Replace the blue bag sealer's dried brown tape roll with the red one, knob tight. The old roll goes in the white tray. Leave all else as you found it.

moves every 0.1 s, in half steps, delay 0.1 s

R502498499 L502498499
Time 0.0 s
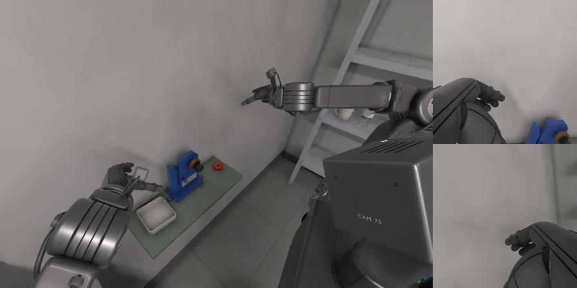C539 R534572401429556543550497586081t513490603i518589604m503590605r489590602l476588586e628549354 L466588324541563566583504444081t513510603i518411604m503411605r489410602l476412586e454599217

R502494499 L502496499
R502486499e498486501 L502486499e500486500
R502472496e498470501 L502472499e500472500
R502456496e498454501 L502456496e500458500
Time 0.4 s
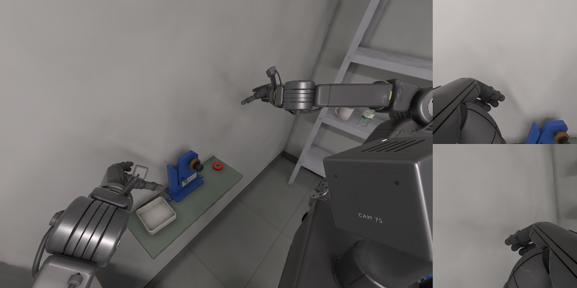C539 R534570402429556543550497586081t513490603i518589604m503590605r489590602l476588586e628549354 L466587324541563566583504444081t513510603i518411604m503411605r489410602l476412586e454599217

R502442496e499448498 L502444496e500448500
R502434499e499446498 L502434496e500444503
R502440499e499448498 L502438499e500444503
R502446499e498450501 L502444499e500448503
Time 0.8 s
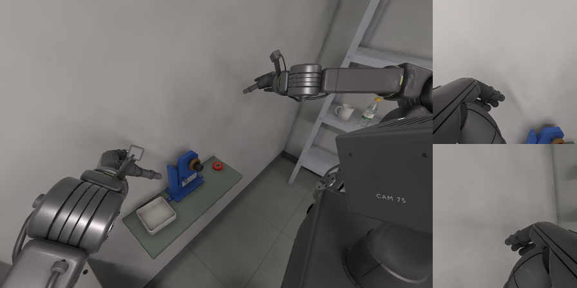C539 R534560401429556543550497586081t513490603i518589604m503590605r489590602l476588586e628540354 L466577324541563566583504444081t513510603i518411604m503411605r489410602l476412586e454590217

R502450499e498450501 L502450499e500452500
R502450499e498450501 L502450499e500452500
R503452498e498450501 L502454499e500454500
R503450498e498450501 L502450499e500452500
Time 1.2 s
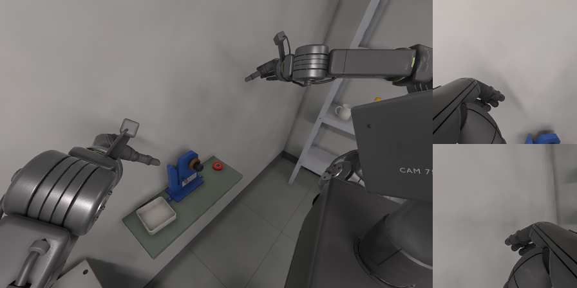C539 R534551402429556543550497586081t513490603i518589604m503590605r489590602l476588586e628532354 L466567324541563566583504444081t513510603i518411604m503411605r489410602l476412586e454581217

R503448498e498448501 L502448499e500450500
R500446497e498446501 L503446498e500448500
R500448497e498446501 L503448498e500450500
R502450499e498448501 L500450497e500450500
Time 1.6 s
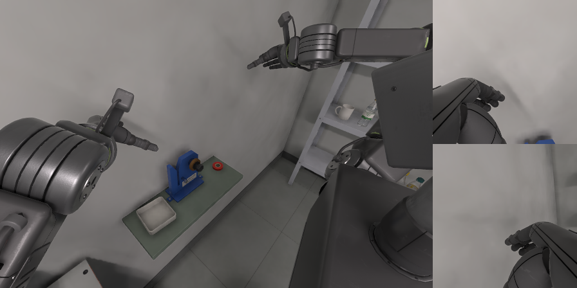C539 R534542401429556543550497586081t513490603i518589604m503590605r489590602l476588586e628522354 L466558324541563566583504444081t513510603i518411604m503411605r489410602l476412586e454572218

R502458499e500450503 L500458497e500454497
R503468498e500458503 L500470497e499464496
L503484498
hold
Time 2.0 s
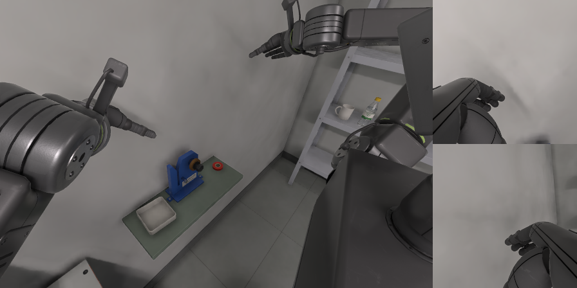C539 R534535401429556543550497586081t513490603i518589604m503590605r489590602l476588586e628514354 L466552324541563566583504444081t513510603i518411604m503411605r489410602l476412586e454563217

hold
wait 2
Ri501500500r500491501l500498501
Rm501500500r500464495l502480506
Ri502500500m502500500r502446473l505455497
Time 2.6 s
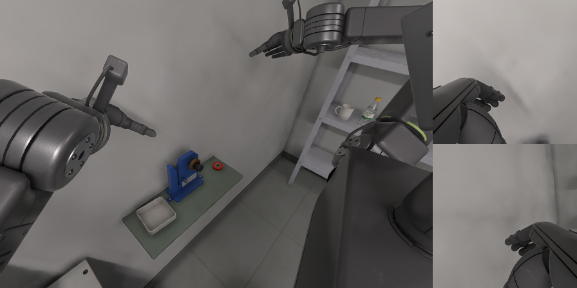C539 R534535401429556543550497586081t513490603i518589604m503590605r489588602l476587586e628513354 L466551324541563566583504444081t513510603i518411604m503411605r489410602l476412586e454563217

Rr502455456l506448474
Rl504465460
hold
Rl500499486
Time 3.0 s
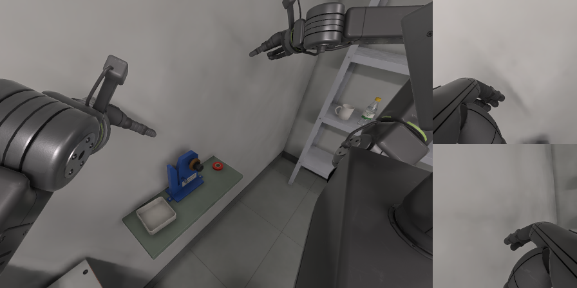C539 R534535401429556543550497586081t513490603i520589604m505590605r491533564l482533567e628513354 L466551324541563566583504444081t513510603i518411604m503411605r489410602l476412586e454563217

Rr500500498l501500498
Rr500500498l500500498 Lm500501500
Li498500500m500516499r500509501l500502501
Rr500500498 Li496500500m500537488r500536496l502520506
Li496500500m501548468r502554473l505545497
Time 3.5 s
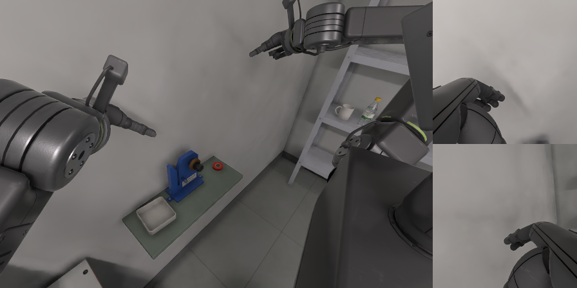C539 R534535401429556543550497586081t513489603i520589604m505590605r491533558l482532551e628513354 L466551324541563566583504444081t513510603i517411604m503414605r489411602l476413586e454563217

Rr500500499 Li497500500m502537463r502546457l506552474
Rr500500499 Lm502517472r502523461l504535460
hold
Lm500502494r500500493l500501486
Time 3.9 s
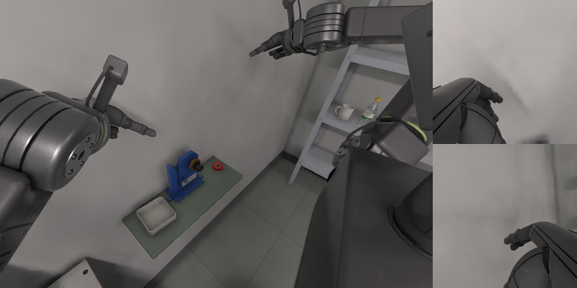C539 R534535401429556543550497586081t513489603i520589604m505590605r491533557l482532550e628513354 L466551324541563566583504444061t513510603i513411604m505463570r491467565l482467566e454563217

Rr500501499 Lm500501496l501500498
L499500498r500499497l500500498
L494504502502500503500r500499497l501500498
L486512505506502508500
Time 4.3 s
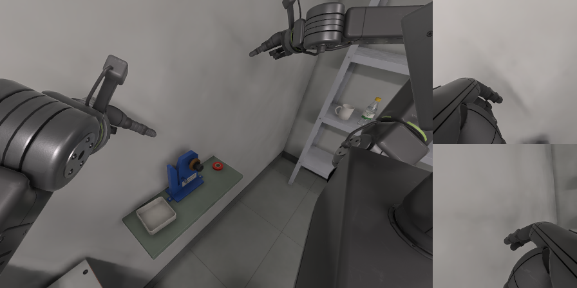C539 R534535401429556543550497586081t513489603i520589604m505590605r491534556l482532550e628513354 L466551324541563566583504444061t513511603i513411604m505464563r491467558l482468552e454563217

L474522508510502515500l500500499e498536497
L461534510515502521500e501556494
L448548510518502529500e504572492
L441562507520500535500e510582486
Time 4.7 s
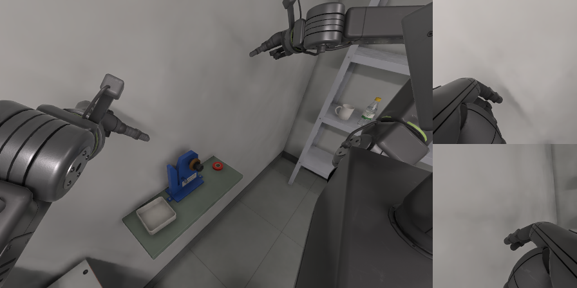C539 R534535401429556543550497586081t513489603i520589604m505590605r491534555l482532550e628513354 L462555325537562569582513444061t513511603i513411604m505464563r491466556l482468550e454568216

L438576502518500543500e517592479
L436592496517498552500e525598473
L439606486514496561500e535602466
L446618475509496569500e546604458
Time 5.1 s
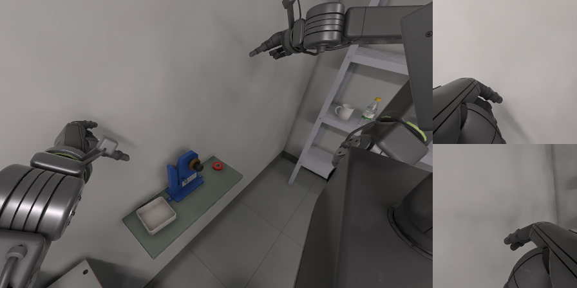C539 R534535401429556543550497586081t513489603i520589604m505590605r491534555l482532550e628513354 L450568327522562575574539446061t513511603i513411604m505464563r491466555l482468550e457583213

L458630464504496575500e557600453
L471638455496496578500e567594446
L489644446489498581500e575584443
L509646440482502583500e580572439
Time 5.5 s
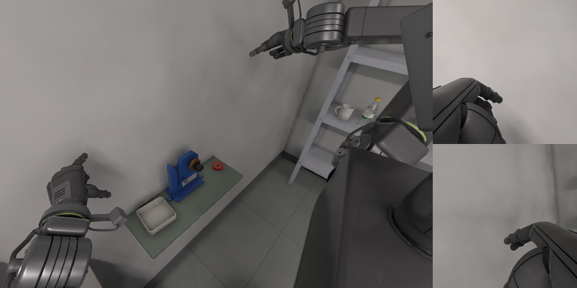C539 R534535401429556543550497586081t513489603i520589604m505590605r491534555l482532550e628513354 L440590321492563577551570449061t513511603i513411604m505464563r491466555l482468550e466601204

L527644434478506584500e583558437
L543640433474512582500e583544437
L558632433471516577500
L567620436471518569500
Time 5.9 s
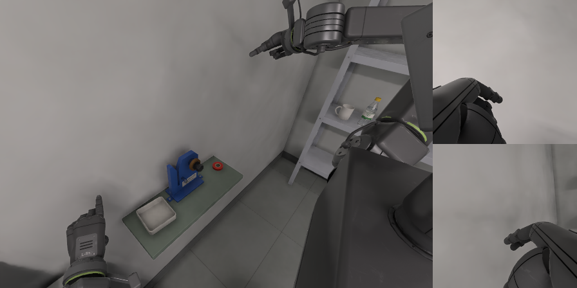C539 R534535401429556543550497586081t513489603i520589604m505590605r491534555l482532550e628513354 L443616310462560571509579439061t513511603i513411604m505464563r491466555l482468550e481613193

L571606441472520561500
L570590446475522552500
L564574452478522542500
L553558461483518531500
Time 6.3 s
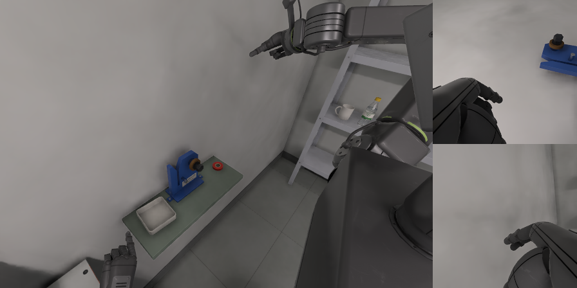C539 R534535401429556543550497586081t513489603i520589604m505590605r491534555l482532550e628512354 L454635299447553567472563428061t513511603i513411604m505464563r491466555l482468550e494615184

L541540471487514524500
L525524483492508513500
hold
hold
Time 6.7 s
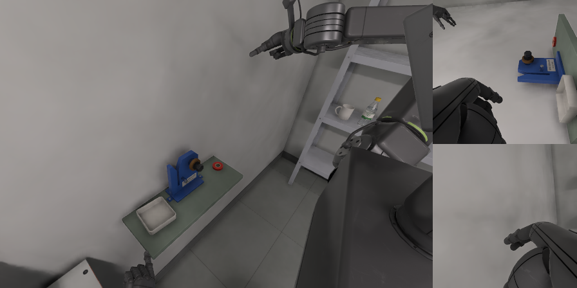C539 R534535401429556543550497586081t513489603i520589604m505590605r491534555l482532550e628512354 L462644293445549567455550426061t513511603i513411604m505464563r491466555l482468550e499614180

hold
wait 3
L504498499
hold
hold
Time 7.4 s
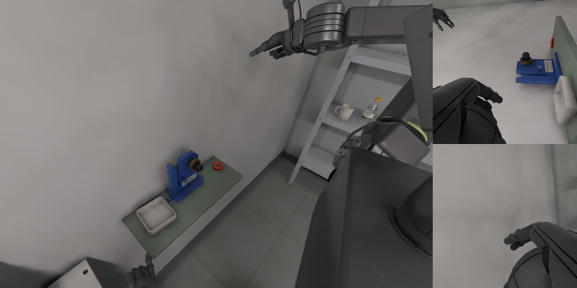C539 R534535401429556543550497586081t513489603i520589604m505590605r491534555l482532550e628512354 L462644293445550567455550426061t513511603i513411604m505464563r491466555l482468550e499614179

L502498499
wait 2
R502500499
R500508500496500501500
R500526500485500503500
R497550500469502505500
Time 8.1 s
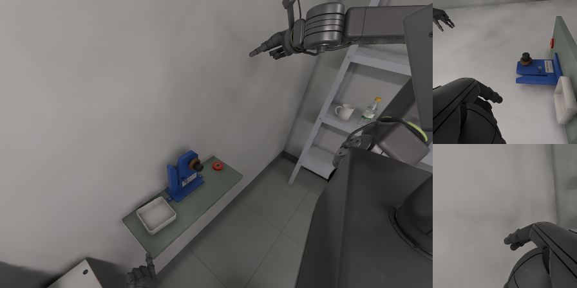C539 R534535401429556543550498586081t513489603i520589604m505590605r491534555l482532550e628513354 L462644293445550567455550426061t513511603i513411604m505464563r491466555l482468550e499614179

R494578495451502507500
R491604487434504510500
R489626474418504511500e493554573
R487642453402506510500e491570585
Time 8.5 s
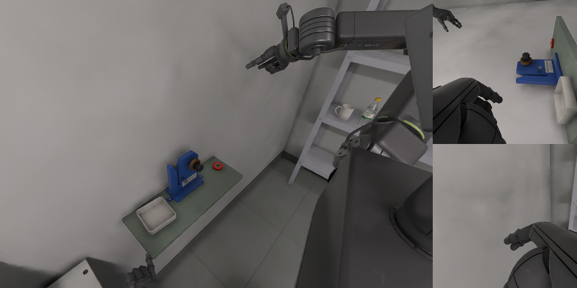C539 R533548400427562528551522583081t513489603i520589604m505590605r491534555l482532550e627516361 L462644293445550567455550426061t513511603i513411604m505464563r491466555l482468550e499614179

R484652428385508507500e485586591
R482648398370510503500e481600591
R481634369358510499500
R484606345345510494500
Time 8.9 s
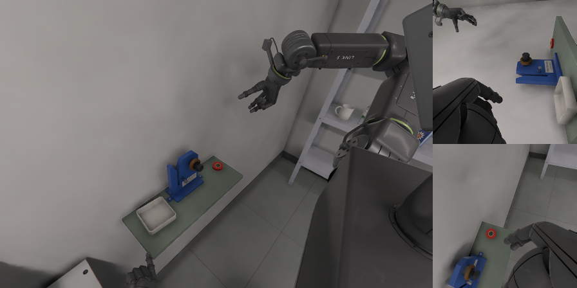C539 R529577384424562482553576539081t513489603i520589604m505590605r491534555l482532550e624536380 L462644293445550567455550426061t513511603i513411604m505464563r491466555l482468550e499614179

R485570332333510488500
R487526331323506480500
R490484346316502475500e463686541
R491448379310496469500e460696516
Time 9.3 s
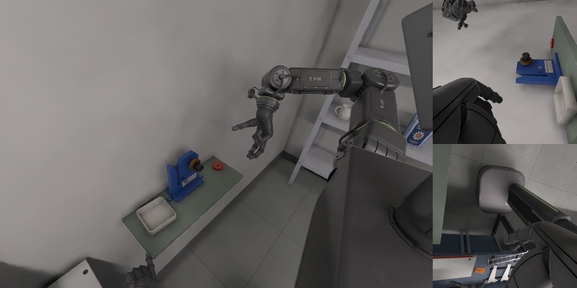C539 R527588357425532442558573464081t513489603i520589604m505590605r491534555l482532550e620556390 L462644293445550567455550426061t513511603i513411604m505464563r491466555l482468550e499614179

R489424425305488466500e461700490
R487416478302480465500e460704464
R480430531301474466500e462700436
R474462574303468470500e463690409
